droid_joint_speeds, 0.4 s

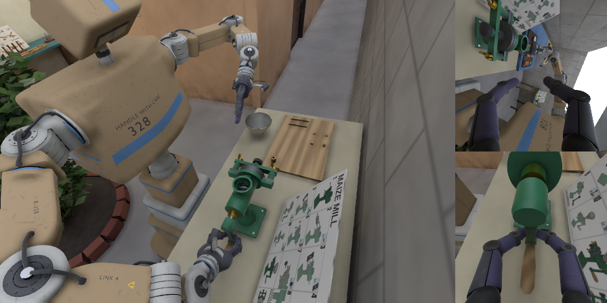R joints 79 43 -109 77 -32 39 133, 422 -178 99, -6 77 -64, 100 6 -3, 10, tips 0 -14 146, 0 13 145. L joints 80 71 -81 131 -26 18 -91, 342 123 325, 16 -91 -38, 26 -34 90, 41, tips 0 29 146, 0 -29 146. Torso joints 511. Base. Camera 616 -377 754, -39 57 -72, 89 43 -14

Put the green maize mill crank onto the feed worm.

[-0.02, -0.04, 0.03, 0.02, 0.00, -0.06, 0.03, 1.00, 0.000, 0.000, 0.000, 0.000, 0.000, 0.000, 0.00, 0.00, 0.00, 0.00, 0.00, 0.00, 0.00, 0.67, 0.000, 0.000, 0.000, 0.000, 0.000, 0.000, 0.000, 0.000, 0.000, 0.000]
